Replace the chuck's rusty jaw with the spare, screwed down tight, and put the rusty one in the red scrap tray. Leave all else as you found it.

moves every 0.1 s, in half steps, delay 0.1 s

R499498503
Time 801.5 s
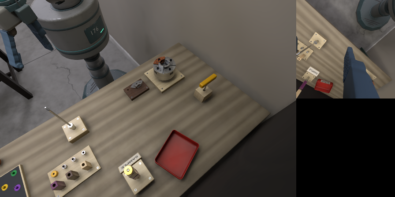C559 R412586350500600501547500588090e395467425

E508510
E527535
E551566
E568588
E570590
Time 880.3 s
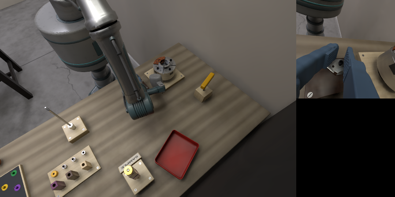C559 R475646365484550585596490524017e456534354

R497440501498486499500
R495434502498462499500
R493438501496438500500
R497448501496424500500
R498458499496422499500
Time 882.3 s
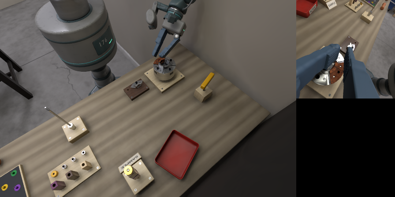C559 R498622371453561436416493555014e481499421

R500512500
R496506500
R496504500
hold
hold
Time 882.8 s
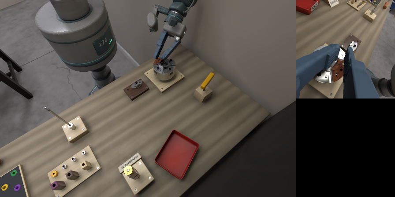C559 R499625371454561436416493554014e483502421

hold
hold
R497498499
R496498497
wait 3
R496510497
R496520497502502499500
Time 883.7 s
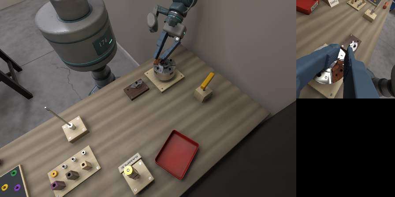C559 R499625371454561436416493554014e483502421

R498524496
R499522498
R499516498
R501508497
hold
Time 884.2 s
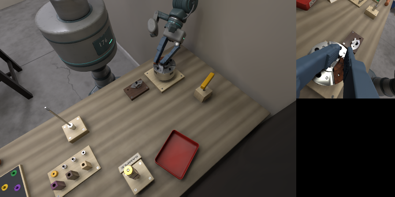C559 R499631370453562437417493555014e486506420

hold
R497498499499500498486
hold
R497498499500500500500
hold
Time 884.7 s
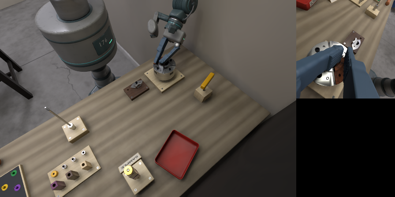C559 R499631370454562437417494555007e486507420

hold
hold
R497488499
R499476498
R499460498
R497450495
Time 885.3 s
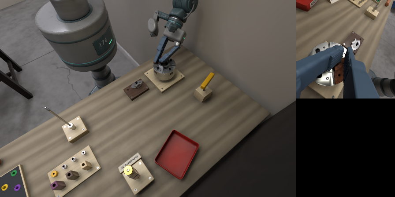C559 R499629370453562437417493555006e485505420

R500456475
R504470450500498500500
R509486420498494501500
R513494398498490501500
R514498389500486500500
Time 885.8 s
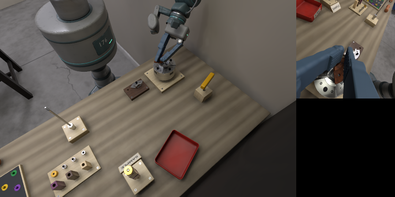C559 R501621359454562436416493553006e481500415

R515496386499482498500
R516496385499482498500
R515496387499482498500
R516498386497482499500
R517498386497482499500
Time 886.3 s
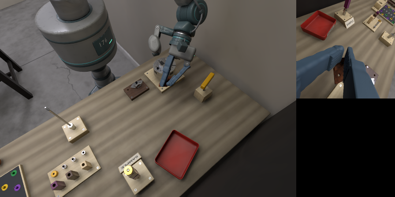C559 R505621329463562431409493542006e477504399

R518498387499482498500
R518496389499482498500
R516496388498482499500
R516498390498482500500
R517510393500482500500
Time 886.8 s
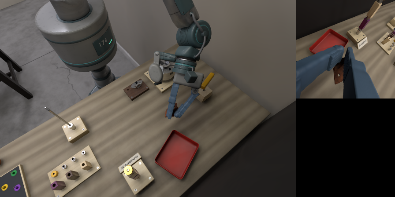C559 R510621298474562426404493528006e473511384

R517528404500482498500
R511556432498486498500
R508574461498490498500
R505568486
R502548500
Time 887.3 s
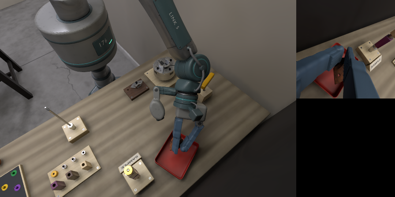C559 R513632275483562424402493516006e473526372

R500526506500498500500
R500510504500498500500
hold
hold
hold
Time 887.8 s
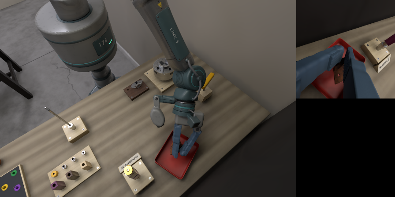C559 R513639275485562423401493514006e474531370

hold
hold
R500496506
R500496508
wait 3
R500508502500498500500
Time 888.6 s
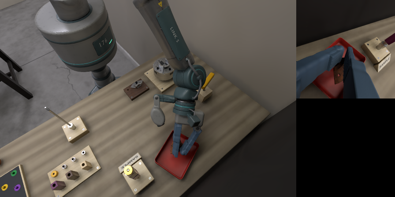C559 R513639275485562423401493514006e474531371

R502520502
R502534502498498500500
R500538502
R498530502
R498518504
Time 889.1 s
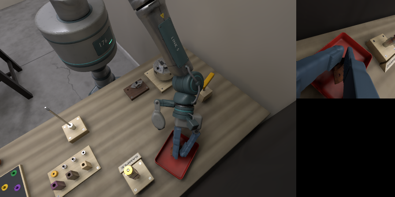C559 R514647275485562423401493513006e475537370

R498510504
R500510504500500500510
R500506502500500500508
hold
R498494502
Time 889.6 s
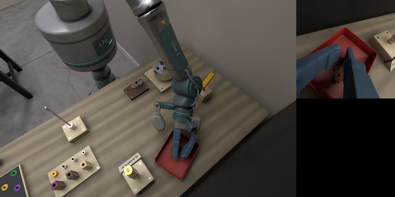C559 R514651275485562423401493513015e476540369

hold
hold
hold
R498486502
R496472504
R496458504
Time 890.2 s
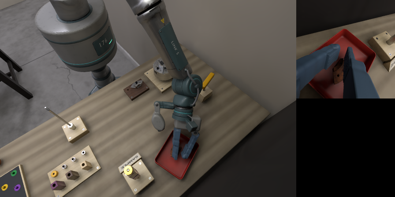C559 R514649275486562423401493513014e476539369

R496452504500500498500
R494450510502500496500
R491458520506498494500
R486470533511498489500
R483484545517500483500
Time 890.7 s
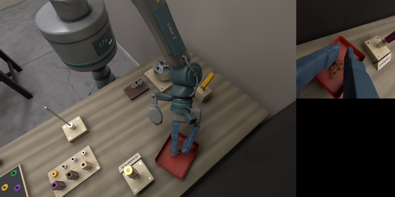C559 R513638278489564424401497511014e473528371

R479494558522502476500
R474500566526504470500
R469502579535508459500
R468502592546512450500
R465502598551518449500
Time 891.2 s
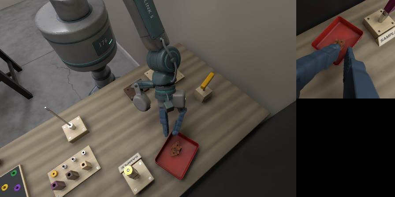C559 R506638295508582443404522518014e464510374

R467502594552522451500
R473502576541520460500
R478504558533516472500
R481506552528514480500
R481504549526512482500
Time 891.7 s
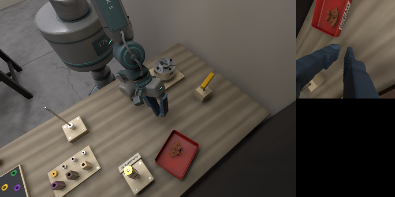C559 R500638314533590472422543546014e450498373

R480500554532514477500
R474500571546522468500
R469498587557528463500
R468496590562530463500
R471496586562530464500
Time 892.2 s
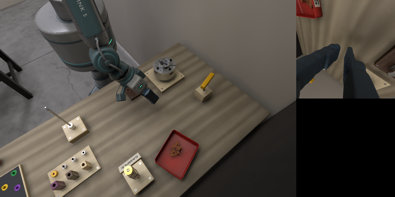C559 R494638332554584498446537576014e441496369

R473496579559526470500
R475494570553522475500
R477496564545518482500
R478496558535512489500
R479498556526508494500
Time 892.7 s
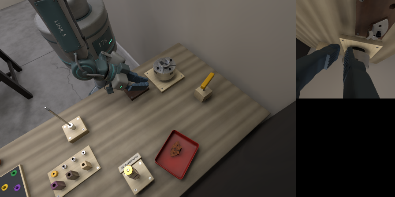C559 R487637351573566520471504596014e432502360

R480502548520504498500
R486510529510502501500
R493516515
R499516508
R499510504
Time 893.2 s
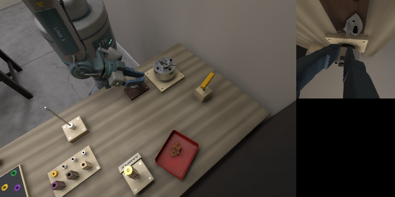C559 R484640359575562524474493596014e430505357

R500506502
R500504502500500500500
R500500502
hold
hold
hold
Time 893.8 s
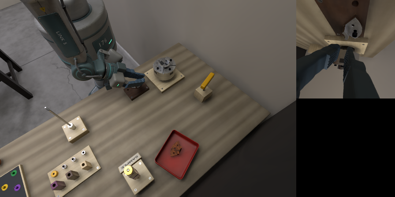C559 R484641359575562525474493596014e431507355

R500508502500504500500
R500518500500506498500
R500524500500504498500
R500522500
R500516502
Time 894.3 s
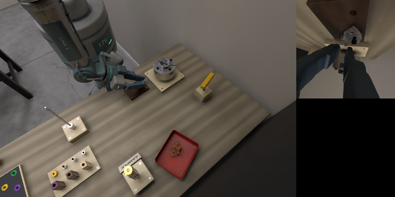C559 R484645359576561523476493597014e431511353

R500510500
hold
hold
R500498502500500500486
hold
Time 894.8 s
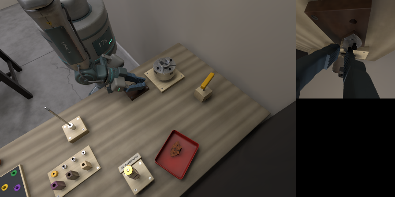C559 R484648359576561523476493597014e432513352

hold
hold
hold
hold
R498488502
R498478502
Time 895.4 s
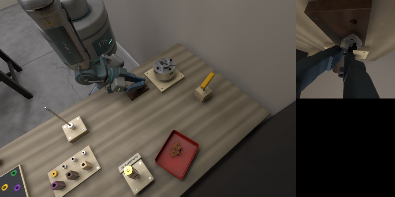C559 R484648359576561523476493597006e432514352

R500462502
R501446504
R505424509500498500500
R514412514
R534418530500496500500
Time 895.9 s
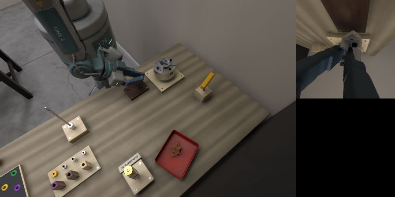C559 R484636359576561523476493597006e430502358

R556434543500494498500
R574460555500492498500
R578482561
R576494560500496498500
R565498554
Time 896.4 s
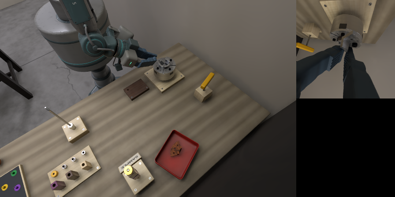C559 R500622370574562526472493596006e439490374

R544506536
R522512519
R507514508
R499512504
R498510502
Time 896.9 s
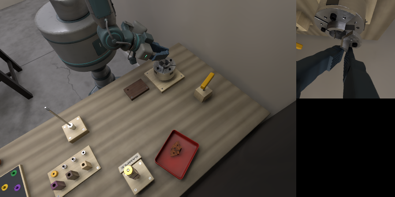C559 R511624378574561527471493595006e449492378

R500506502
R500504502
hold
hold
hold
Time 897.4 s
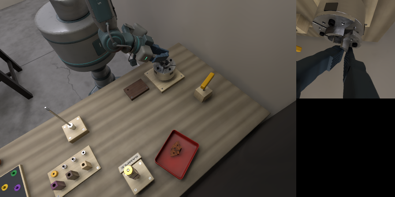C559 R511627378574561527471493595006e450494377

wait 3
R499500504500502500500
R499504504500506500500
R501506504500506500500
R502508502500506500500
R502508502
R500506502
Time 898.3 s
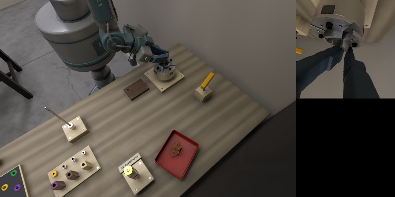C559 R511628378575561524475493596006e451495376

R500506502
R498506502
R497508504
R500506502
R500508502
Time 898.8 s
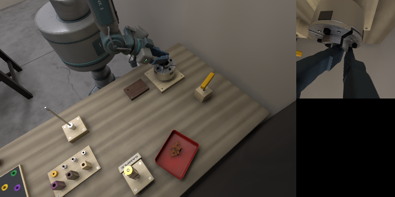C559 R511631379576561524475493597006e452498375

R498508502
R500498502
hold
hold
hold
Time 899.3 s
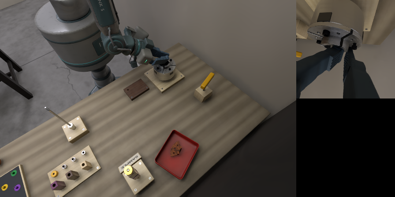C559 R511631379576561524475493597006e453498375

R498498502
hold
R498498502500500500510
R498498502500500500508
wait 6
R500498500
hold
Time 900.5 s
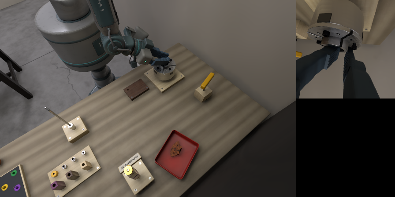C559 R511631379576561524475493597014e452498375

hold
R500488502
R499476504
R497462506
R497456504
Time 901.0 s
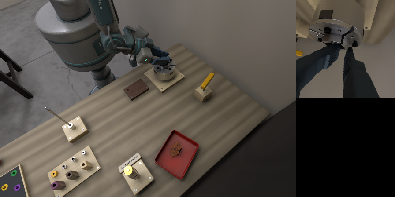C559 R511629379576561524476493597014e451496376

R502456500492500501500
R505460497484500501503
R510466492473498505500
R514474485462498512505
R523484474449496522500
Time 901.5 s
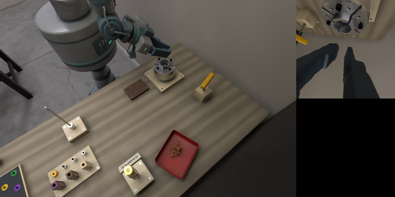C559 R512619377574565517475504597017e447486386

R528490466443494531500
R532494462447494534500
R533498463455494534503
R529500469464488534500
R524500475472482531500
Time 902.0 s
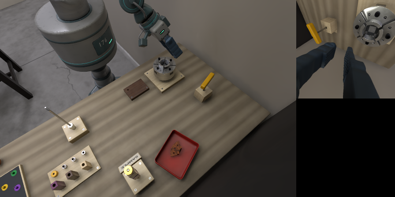C559 R520617368555583486464538585023e450479402

R517498480478482524500
R510498485484486518500
R508496488486488514500
R508496491488488513500
R508498491491488513500
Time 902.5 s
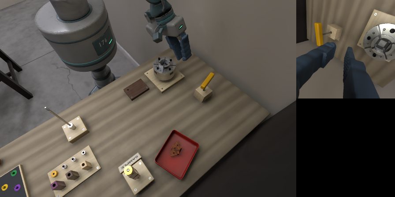C559 R524617363539589477443543570023e454480405

R507498490492488514500
R510498487490488518503
R515498483488488522500
R521498476490492525505
R527498469498498528500
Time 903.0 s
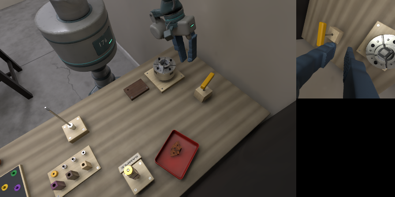C559 R527618360527592472429539559025e459483406

R530498467507504530500
R531500469519506529500
R533500470525504524504
R534498472530502517500
R534498475530500509500
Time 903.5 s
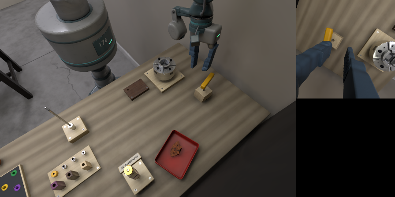C559 R536618351502598482423513562032e469495399

R535498474523498499500
R529502476515498496500
R522508482
R511512488500502497503
R505512496
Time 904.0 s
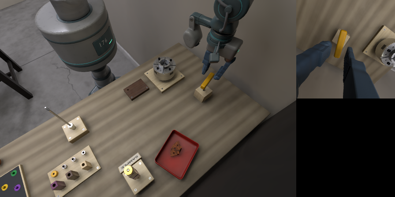C559 R545619344499600501422499562032e475508389

R500510500499500498500
R498508501
R498504501
R498500501
hold
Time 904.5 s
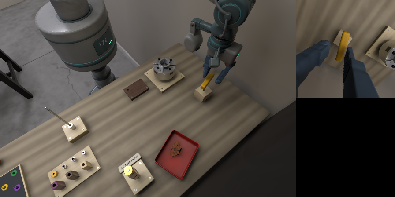C559 R546622344500600501422499563035e476510389

R498498501
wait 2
R495510504
R493526503
R494536502
R497536500500500500491
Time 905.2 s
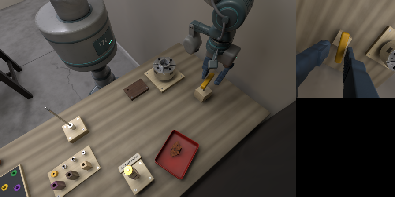C559 R545625344500600500422500563035e477511388

R502528499
R503516497
hold
R500498500
R501496502499500498474
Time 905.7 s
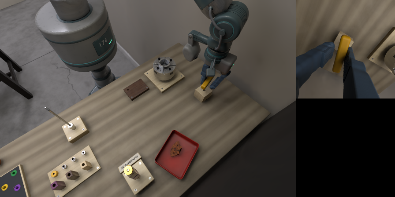C559 R546632343500600501422499563026e478516387

hold
hold
hold
hold
hold
R498480501
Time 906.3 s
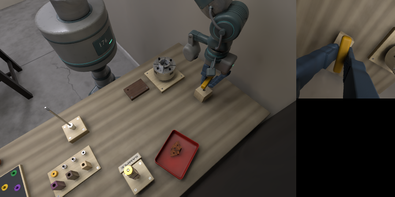C559 R546632343500600500422500563016e478515387

R498460501
R497436503
R497424503500498500500
R492412506500492500500
R484410512500482500500
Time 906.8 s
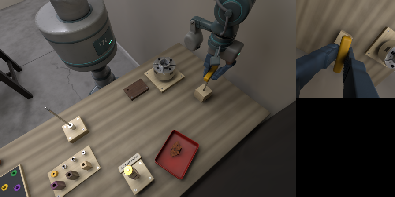C559 R546618343500600500421500562016e475509389

R463420528500462500500
R444436542501446502500
R426460556501442502500
R417480565501442502500
R412494567501444502500
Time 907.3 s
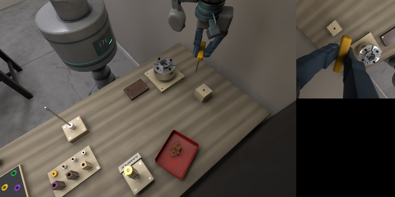C559 R532602353501600500403501524016e464491397

R411498568500446502500
R412500568502448502500
R411498567502452502500
R419498561502462502500
R428498555500474502500
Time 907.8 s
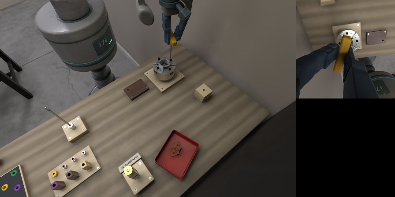C559 R509602371500600501403501477016e449476408

R450506538499486502500
R473512521
R489516507
R495514503
R497508501
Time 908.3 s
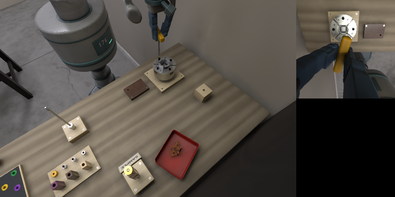C559 R500605378499600501405500468016e443472412

R497504501
R499502502
hold
hold
R497498501
hold
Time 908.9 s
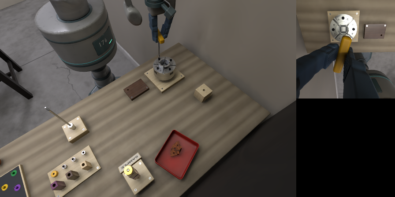C559 R500606378499600501405500468016e444472412

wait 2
R498502499
R499506497
R501506498502500501500
R500504500
R497504501
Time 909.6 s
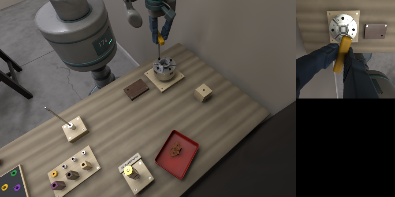C559 R500608378499600501405500468016e445473411

R497504503
R497504501
R497506501
R497506501
R499498502500500500500
